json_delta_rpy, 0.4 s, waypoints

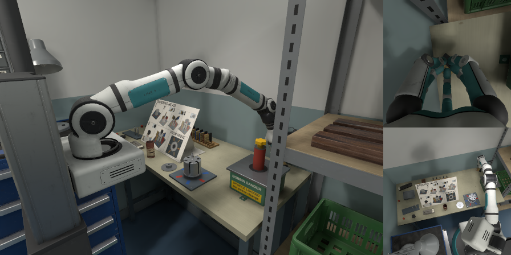R 798 -273 74, 20 -36 -91, -44 80 -41, 14, tips 0 -15 146, 14 -5 147, 9 12 147, -9 12 147, -14 -4 146. Base. Camera -102 -642 526, 62 71 -33, 75 -66 -2

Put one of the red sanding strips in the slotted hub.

{"arm": {"position": {"x": 4.4, "y": -1.6, "z": -45.3}, "rotation": {"roll": -0.7, "pitch": -0.4, "yaw": 1.0}, "thumb": {"thumb_x": 0.0, "thumb_y": -0.1, "thumb_z": 0.0}, "index": {"index_x": 0.5, "index_y": -0.1, "index_z": 0.1}, "middle": {"middle_x": 0.1, "middle_y": 0.0, "middle_z": 0.0}, "ring": {"ring_x": -0.3, "ring_y": 0.2, "ring_z": -0.4}, "little": {"little_x": 0.4, "little_y": 0.2, "little_z": -0.3}}, "base": {"forward": -0.1, "left": 0.0, "turn_left": 0.0}}
